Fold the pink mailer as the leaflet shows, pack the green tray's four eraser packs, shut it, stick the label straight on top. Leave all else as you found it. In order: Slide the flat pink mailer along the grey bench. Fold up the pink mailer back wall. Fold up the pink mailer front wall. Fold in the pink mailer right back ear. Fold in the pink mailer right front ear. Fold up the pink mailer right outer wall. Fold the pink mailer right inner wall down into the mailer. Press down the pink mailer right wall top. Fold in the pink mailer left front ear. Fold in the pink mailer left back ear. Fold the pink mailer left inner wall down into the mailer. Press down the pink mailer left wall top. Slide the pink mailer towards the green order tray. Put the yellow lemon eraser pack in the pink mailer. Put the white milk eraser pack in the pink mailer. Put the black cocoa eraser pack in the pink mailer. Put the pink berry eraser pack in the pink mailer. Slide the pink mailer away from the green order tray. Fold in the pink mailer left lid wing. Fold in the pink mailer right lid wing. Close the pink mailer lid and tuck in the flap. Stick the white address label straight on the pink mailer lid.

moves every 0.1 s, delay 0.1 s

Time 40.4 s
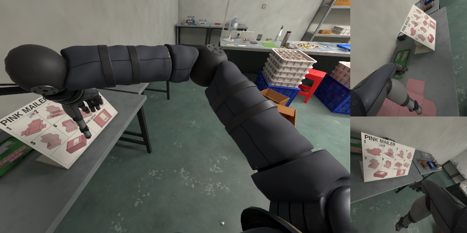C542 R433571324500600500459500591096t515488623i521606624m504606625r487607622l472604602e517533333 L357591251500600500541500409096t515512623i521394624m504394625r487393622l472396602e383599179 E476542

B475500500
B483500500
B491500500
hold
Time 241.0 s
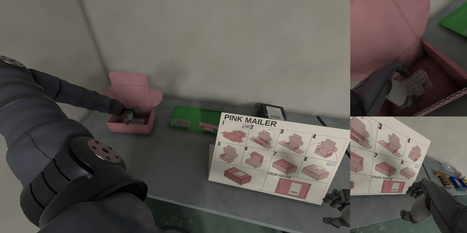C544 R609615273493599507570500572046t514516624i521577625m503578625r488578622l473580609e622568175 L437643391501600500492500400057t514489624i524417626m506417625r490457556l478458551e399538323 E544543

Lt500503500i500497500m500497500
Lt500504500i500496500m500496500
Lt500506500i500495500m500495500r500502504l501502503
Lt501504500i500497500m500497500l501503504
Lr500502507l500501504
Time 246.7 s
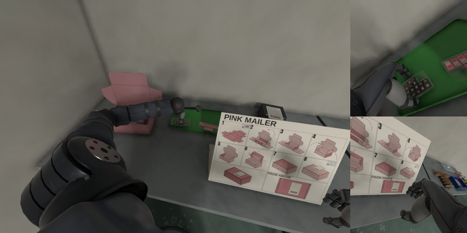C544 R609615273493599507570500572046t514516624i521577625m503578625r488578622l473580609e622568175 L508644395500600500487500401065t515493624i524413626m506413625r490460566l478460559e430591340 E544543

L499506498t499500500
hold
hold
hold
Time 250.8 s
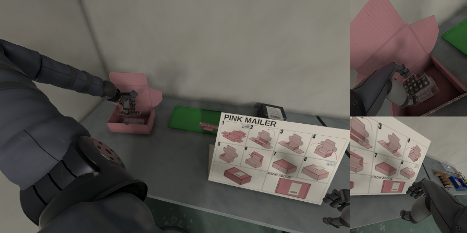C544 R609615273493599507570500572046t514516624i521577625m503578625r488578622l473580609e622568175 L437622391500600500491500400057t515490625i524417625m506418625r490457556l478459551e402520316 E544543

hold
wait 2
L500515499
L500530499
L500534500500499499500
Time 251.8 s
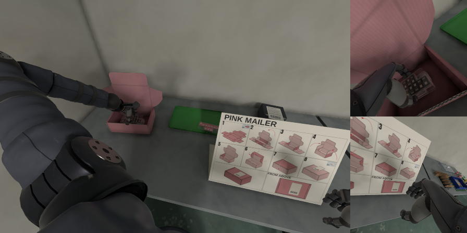C544 R609615273493599507570500572046t514516624i521577625m503578625r488578622l473580609e622568175 L437636391500600500492500400057t515490625i524417625m506418625r490457556l478459551e399534320 E544543

L500506500t500488499i499505500m500506499
L500503500t500496500i500502500m500502500
L500501500t500501500i500499500m500499500
Lt500502500i500498500m500498500
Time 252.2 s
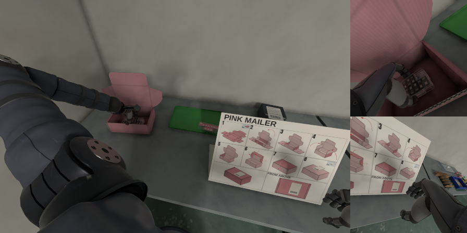C544 R609615273493599507570500572046t514516624i521577625m503578625r488578622l473580609e622568175 L437641391500600500492500400058t515490625i524417625m506417625r490457556l478459551e399536321 E544543

Lt500503500i500497500m500497500
Lt500504500i500496500m500496500
Lm500496500r500502504l500501502
Lr500501504l500502505
Lr500502507l500501504
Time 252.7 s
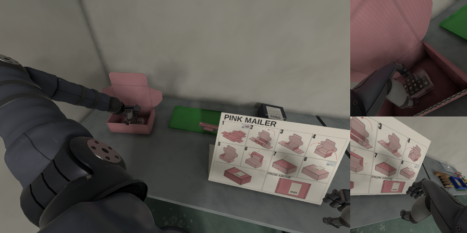C544 R609615273493599507570500572046t514516624i521577625m503578625r488578622l473580609e622568175 L437641391500600500492500400066t515494625i524413625m506413626r490457556l478459551e399536322 E544543

hold
Lr500500503l501500502
Lr500500502
Lr500500502l500500502
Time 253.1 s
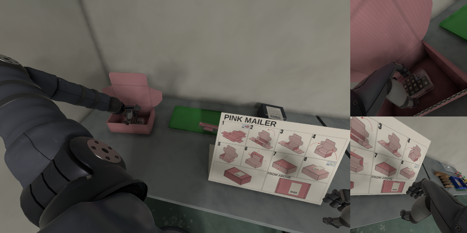C544 R609615273493599507570500572046t514516624i521577625m503578625r488578622l473580609e622568175 L437641391500600500492500400069t515495625i524412625m506411625r490459564l479460557e399536322 E544543

L499496499l500500502
L496479495502500500500r500500502
L494460492504500500500l501501502
L503453494504501500500t500499500
L516458497503502500500
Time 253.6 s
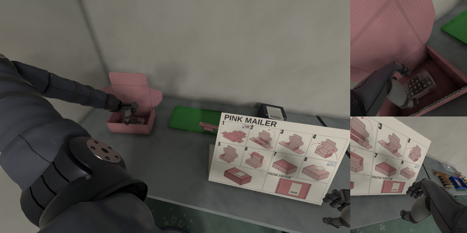C544 R609615273493599507570500572046t514516624i521577625m503578625r488578622l473580609e622568175 L435632389500600503492503400069t515495625i524412625m506411625r490459566l479460559e398530316 E544543

L534476496501502500500
L548493495500503500500
L552501495500503500500m500501500
L550501496500503500500
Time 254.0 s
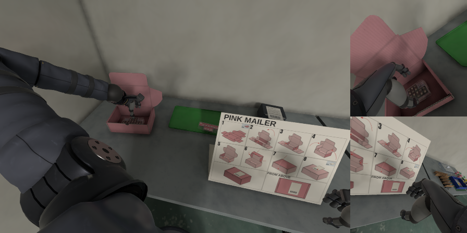C544 R609615273493599507570500572046t514516624i521577625m503578625r488578622l473580609e622568175 L448621388500600505489505401068t515495625i524412625m506411625r490459566l479461560e399525316 E544543

L550501496499504500500
L551502496499504500500
L551503497500503500500i500501500
L550504499500503500500
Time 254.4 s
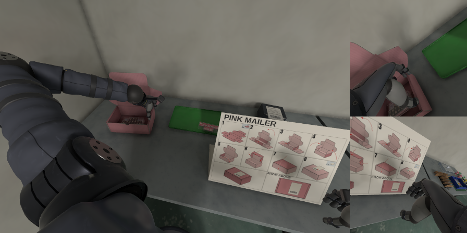C544 R609615273493599508570499572046t514516624i521577625m503578625r488578622l473580609e622568175 L470621386500600505484504401068t515495625i524412625m506412625r490459566l479461560e401539326 E544543

L550505501499504500500
L550506503499504500500
L550508504499504500500t500495500i500502500m500503500r500500499l500500499
L549509504499504500500t500501500i499500500m500501500l500499500
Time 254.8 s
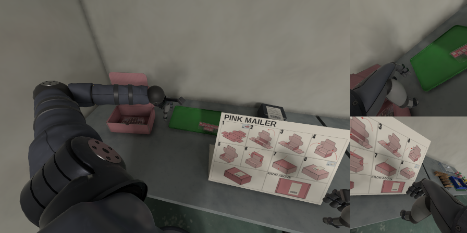C544 R609615273493599507570499572046t514516624i521577625m503578625r488578622l473580609e622568175 L492623386500600503479503402067t515495625i524413625m506412625r490459566l479461560e410563336 E544543

L549509504499503500500t501500500i500499500l500499500
L549509504500503500500t500501500i500499500l500500501
L550509504500504500500
L550509504499504500500i500501500
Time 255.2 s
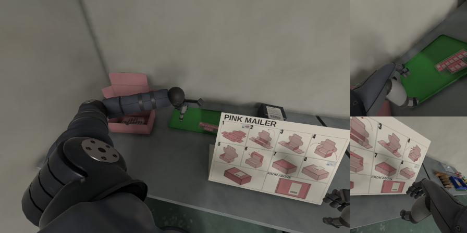C544 R609615273493599507570499571046t514516624i521577625m503578625r488578622l473580609e622568175 L510627388500600502474501403066t515494625i524413625m506414625r490459566l479460560e428584342 E544543

L549509504499504500500
L546508504499503499500
L529505502500502499500
hold
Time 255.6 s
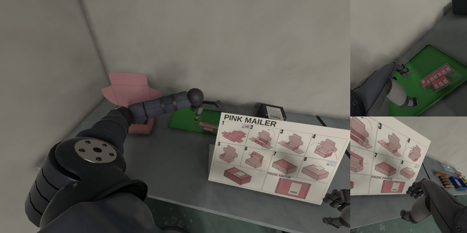C544 R609615273493599507570499571046t514516624i521577625m503578625r488578622l473580609e622568175 L534631389500600499468499405065t515494625i524413625m506413625r490460566l479461560e448593345 E544543

hold
hold
hold
hold
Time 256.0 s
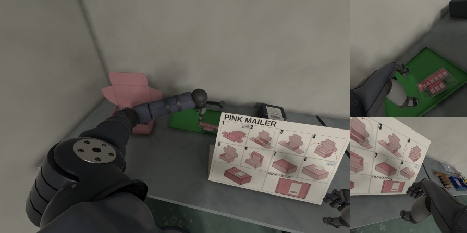C544 R609615273493599508570499572046t514516624i521577625m503578625r488578622l473580609e623568175 L537631390500600500468500405065t515494625i524413625m506413625r490460566l479461560e451593345 E544543

hold
hold
hold
L510509495
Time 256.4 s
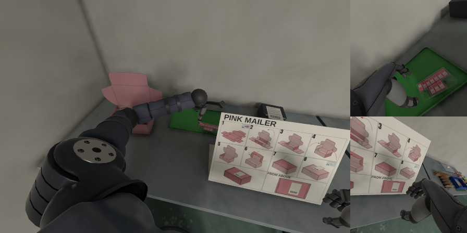C544 R609615273493599507570500572046t514516624i521577625m503578625r488578622l473580609e622568175 L536631390500600500468500405065t515494625i524413625m506413625r490460566l479461560e450593345 E544543

L521517490
L525520488
L522518488e519508497
L518516489
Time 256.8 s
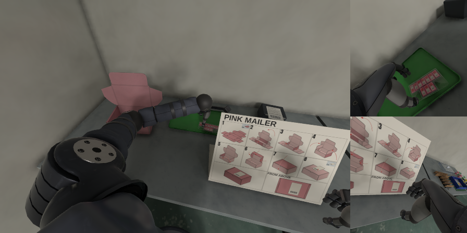C544 R609615273493599507570500571046t514516624i521577625m503578625r488578622l473580609e622568175 L543637386500600500468500405065t515494625i524413625m506413625r490460566l479461560e456597343 E544543

L513513492
L508510495
L504507498
hold
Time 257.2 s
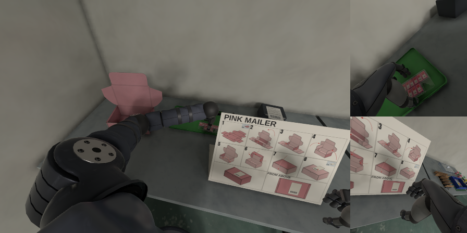C544 R609615273493599507570499572046t514516624i521577625m503578625r488578622l473580609e622568175 L549643383500600500468500405065t515494625i524413625m506413625r490460566l479461560e461600342 E544543

L500501500
L501500503
L502500505
L502500507
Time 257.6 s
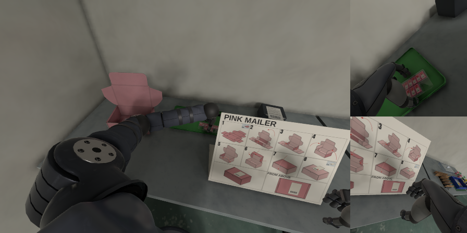C544 R609615273493599508570499572046t514516624i521577625m503578625r488578622l473580609e622568175 L550644383500600500468500405066t515494625i524413625m506413625r490460566l479461560e462600342 E544543

L502500508
L501502505
L500504500
L500505497
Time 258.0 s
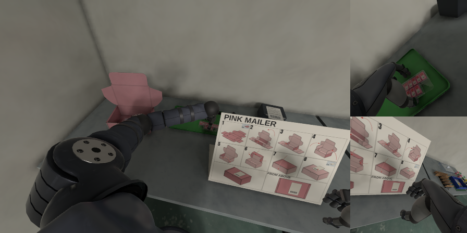C544 R609615273493599507570500572046t514516624i521577625m503578625r488578622l473580609e622568175 L551644386500600500468500405066t515494625i524413625m506413625r490460566l479461560e463600342 E544543

L500505497
hold
hold
Lt500497500i500504500m500504500
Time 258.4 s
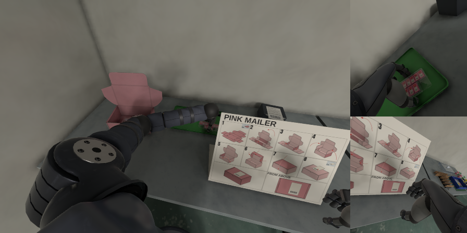C544 R609615273493599508570500572046t514516624i521577625m503578625r488578622l473580609e622568175 L551646385501600500468500405066t515494625i524413625m506413625r490460566l479461560e463601342 E544543

Lt500496500i500505500m500505500
Lt500496500i500505500
Lt500496500i500505500m500505500
Lt500501500i500499500m500505500
Li500499500m500501500
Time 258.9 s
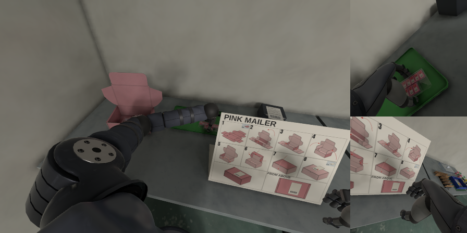C544 R609615273493599508570499572046t514516624i521577625m503578625r488578622l473580609e622568175 L551646385500600500468500405060t515492625i524418625m506417625r490460566l479461560e463601342 E544543

Lt500494500i500502500m500501500l500500499
Lt501487499i500506499m500503499r500500497l500500497
Lt501483499i499508499m500506499l501500497
Lt501485499r500500497
Lt501485499i499509500m500509499r500500497l501499497
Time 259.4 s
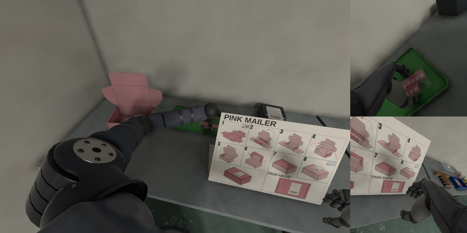C544 R609615273493599508570499572046t514516624i521577625m503578625r488578622l473580609e622568175 L551646385500600500468500405057t515490624i524419625m506418625r490460563l479461557e463601342 E544543

hold
Lt501485499r500500497
Lr500500497l500500498
L500497500
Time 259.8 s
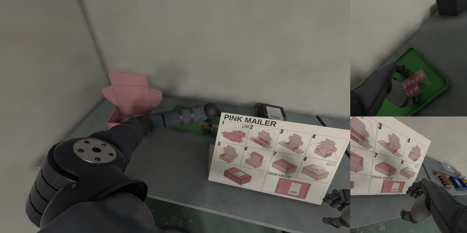C544 R609615273493599508570499572046t514516624i521577625m503578625r488578622l473580609e622568175 L551646385500600500468500405055t515490624i523420626m506420625r490460560l479460555e463600342 E544543

L500493500m500506499r500499497l500500498
L497487502500499500500
L490483504
L478479507500498500500t500485498r499499499l500499499
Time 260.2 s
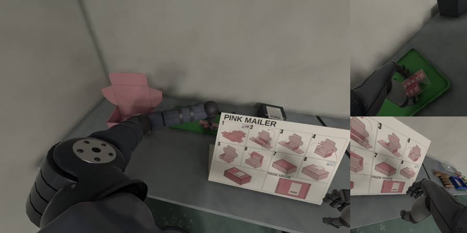C544 R609615273493599507570500572046t514516624i521577625m503578625r488578622l473580609e622568175 L549643385500600500468500405054t515489625i523420626m506420625r490459557l479460552e463600342 E544543

L465478508
L457481506500498500500e461485505
L454483504500497500500r500498499l500499499e458483502
L453484502500497501500e457482499
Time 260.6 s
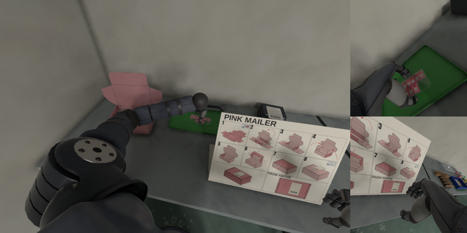C544 R609615273493599507570500572046t514516624i521577625m503578625r488578622l473580609e622568175 L534634388500600500471500404054t515489624i523420626m506420625r490458556l478459552e451595344 E544543

L453484501500497501500
L454485498500497500500
L454486496499497500500
L453486495499497500500
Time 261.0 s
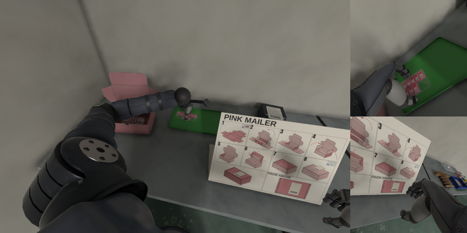C544 R609615273493599507570500572046t514516624i521577625m503578625r488578622l473580609e622568175 L514627388500600501476501403054t515489624i523420626m506420625r490457556l478458551e432586343 E544543

L453486495500497500500
L453487495500497500500
L453489496500497500500
L452492499499497500500
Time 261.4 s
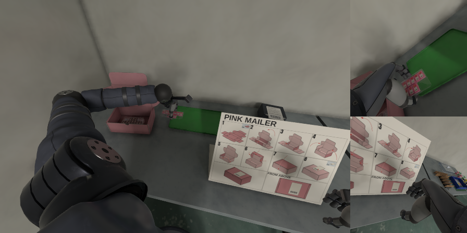C544 R609615273493599507570500572046t514516624i521577625m503578625r488578622l473580609e622568175 L496623386500600500480500402054t515489624i523420626m506420625r490457556l478458551e413570337 E544543

L451495501499497501500
L451498503500497501500e484443478
L451500505500497500500
L451501506500497500500
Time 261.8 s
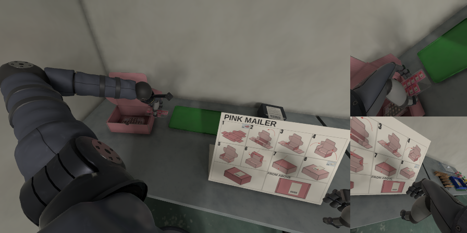C544 R609615273493599507570500572046t514516624i521577625m503578625r488578622l473580609e622568175 L476620386500600500484500401054t515489624i523420626m506420625r490457556l478458551e403543329 E544543

L451501506500497500500
L451501505500497500500
L451501506500497500500
L452502506500497501500
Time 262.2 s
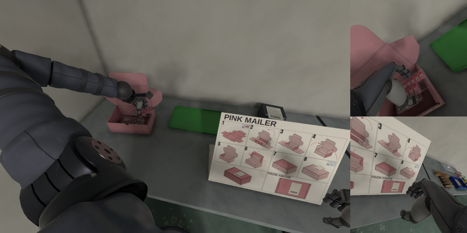C544 R609615273493599507570500572046t514516624i521577625m503578625r488578622l473580609e622568175 L452621389500600500489500401054t515489624i523420626m506420625r490457556l478458551e401528320 E544543

L455502505500497501500
L472501503
L490500501
hold
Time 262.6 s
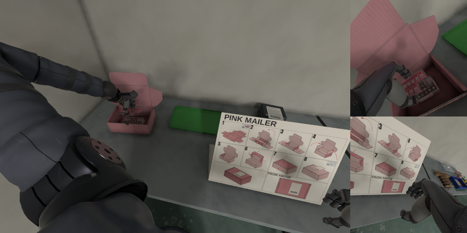C544 R609615273493599507570499572046t514516624i521577625m503578625r488578622l473580609e622568175 L437622391500600500492500400054t515489624i523420626m506420625r490457556l478458551e401522315 E544543

hold
hold
hold
L501500500
hold
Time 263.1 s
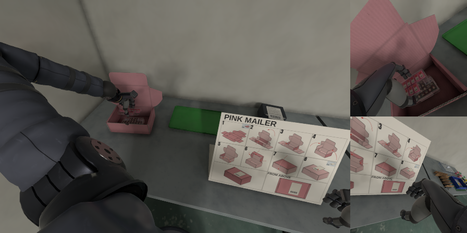C544 R609615273493599507570500572046t514516624i521577625m503578625r488578622l473580609e622568175 L437622391499600500492500400054t515489624i523420626m506420625r490457556l478458551e400522315 E544543

Lt502485499m499507498
hold
hold
hold
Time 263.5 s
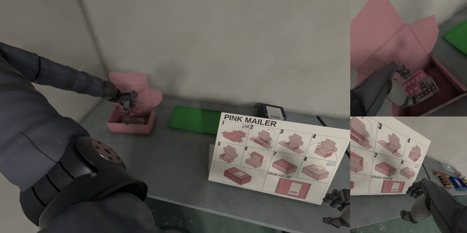C544 R609615273493599507570500572046t514516624i521577625m503578625r488578622l473580609e622568175 L437622391499600500492500400054t515489624i523420626m506420625r490457556l478458551e400522315 E544543

hold
hold
L500513500500500499500
L500526500
L500529500
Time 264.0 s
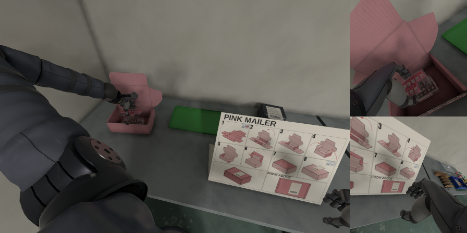C544 R609615273493599508570499572046t514516624i521577625m503578625r488578622l473580609e622568175 L437626391500600500492500400054t516489624i523420626m506420625r490457556l478458551e400523316 E544543

L499524501t500485499i500508499
L499519500
L500514499
L500509499
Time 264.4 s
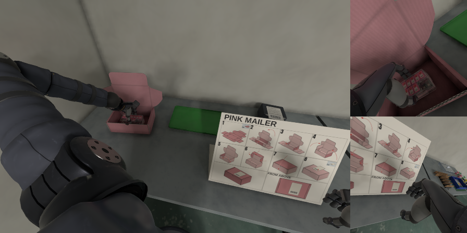C544 R609615273493599507570500572046t514516624i521577625m503578625r488578622l473580609e622568175 L437635391500600500492500400054t515489625i524420626m506420625r490457556l478458551e398532319 E544543

L500506500t500488499i500505499m500505499
L500504500t500496500i500502500m500502500
Lt500501500i500499500m500499500
Lt500502500i500498500m500498500
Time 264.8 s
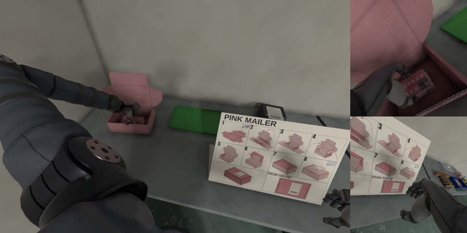C544 R609615273493599507570500572046t514516624i521577625m503578625r488578622l473580609e622568175 L437638391500600500492500400055t515490625i524420625m506420625r490457556l478458551e398535320 E544543

Lt500503500i500497500m500497500
Lt500504500i500496500m500496500
Lt500505500i500493500m500494500r500502504l500502504
Lt500502500r500501503l500501503
Li500497500r500502507l501502506
